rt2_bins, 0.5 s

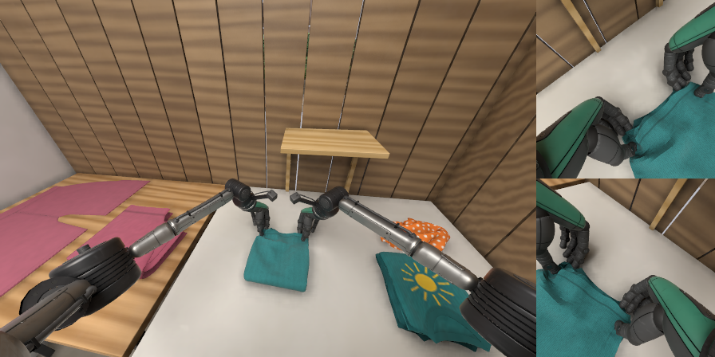R 584 -36 820, -29 17 -94, 95 19 -26, 20, tips 15 29 124, 21 65 125, 4 63 125, -12 63 121, -27 66 109. L 587 107 819, -30 -16 -94, -94 20 27, 18, tips 15 -29 125, 21 -62 126, 4 -62 125, -12 -63 121, -28 -65 109. Base. Camera 135 14 1342, 83 13 -54, 15 -99 -2

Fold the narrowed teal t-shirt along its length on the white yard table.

0 125 128 128 127 139 130 242 128 133 128 128 123 128 128 122 128 128 122 128 128 122 128 127 128 128 127 139 126 255 128 124 127 128 135 127 128 134 127 128 133 128 128 134 128 128 128 128
